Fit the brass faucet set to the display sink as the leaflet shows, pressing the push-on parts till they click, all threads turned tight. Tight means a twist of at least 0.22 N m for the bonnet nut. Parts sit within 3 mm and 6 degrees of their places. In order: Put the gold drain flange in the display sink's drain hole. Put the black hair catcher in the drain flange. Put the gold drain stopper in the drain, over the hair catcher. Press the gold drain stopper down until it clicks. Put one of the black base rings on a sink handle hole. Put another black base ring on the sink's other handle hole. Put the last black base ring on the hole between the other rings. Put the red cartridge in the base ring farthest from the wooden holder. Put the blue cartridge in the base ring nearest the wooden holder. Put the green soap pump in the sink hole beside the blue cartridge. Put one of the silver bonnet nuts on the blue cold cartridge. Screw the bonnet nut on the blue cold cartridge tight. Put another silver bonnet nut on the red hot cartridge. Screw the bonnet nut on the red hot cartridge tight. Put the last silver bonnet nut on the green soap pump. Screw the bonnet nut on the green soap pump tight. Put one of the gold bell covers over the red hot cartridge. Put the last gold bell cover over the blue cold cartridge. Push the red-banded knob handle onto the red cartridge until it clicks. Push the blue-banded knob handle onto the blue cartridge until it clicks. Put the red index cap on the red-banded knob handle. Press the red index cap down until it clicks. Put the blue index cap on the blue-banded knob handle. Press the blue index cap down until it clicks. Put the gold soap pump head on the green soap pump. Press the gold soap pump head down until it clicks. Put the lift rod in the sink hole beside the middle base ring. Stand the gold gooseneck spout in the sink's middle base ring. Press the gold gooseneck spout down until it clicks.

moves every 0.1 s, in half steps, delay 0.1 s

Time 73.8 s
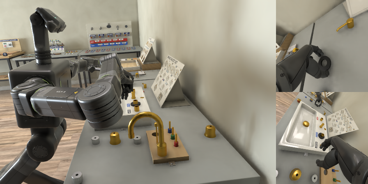C519 R473583465501600500530500595042t515519624i523576625m506575625r490540565l479539559e470547364 L469624672500600500412500453064t515493624i523414625m507413625r490460566l479461560e402562601

R466494391t500504500m500499500
R466494391t500499500i500501500m500501500
R467494390t500499500
R468494392t500499500
R467494390
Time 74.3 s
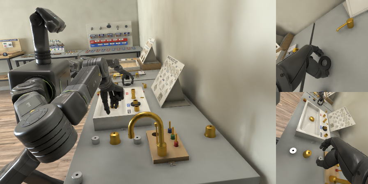C519 R464581437501600500530500595042t515519624i524576625m506575625r490540566l478539560e444551339 L468624672501600500412501453064t515492624i523413626m506413625r490460566l479461560e402562601

R467494390
R468494392501500502500 Lt499500500m500501501
R469494394e349510478
R468494392e361514496 Lm500501500
R468494392 Lm500502500
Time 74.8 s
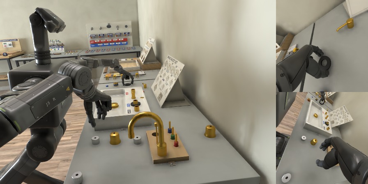C519 R455580409500600501530499595042t515518624i524576625m506576625r490540566l478539560e404553327 L468624672501600501412501453064t515492624i523413626m506413626r490460566l479461560e402562601

R470494391
R469496389 Lt500501500m500502500
R470498391
R472502394e435518522
R475506400 Lt501501500
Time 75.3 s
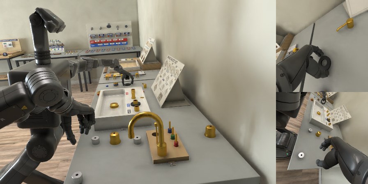C519 R446578381500600501530499595042t515518624i524576625m506576625r490540566l478539560e375556331 L468624672501600501412501453064t515492624i523413626m506413625r490460566l479461560e402562601

R481512419500500500500 Lm500502500
R487516443
R493516467
R498514480
R501512490
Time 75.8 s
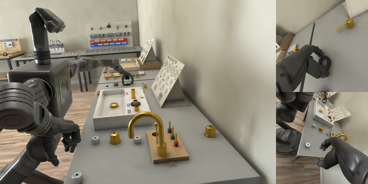C519 R441581364501600502530498595042t515518624i524576625m506576625r490540566l478539560e365559335 L468624672501600500412501453064t515493624i523413626m506414625r490460566l479461560e402562601

R502508495
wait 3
Lt499500500
hold
R505502502
hold
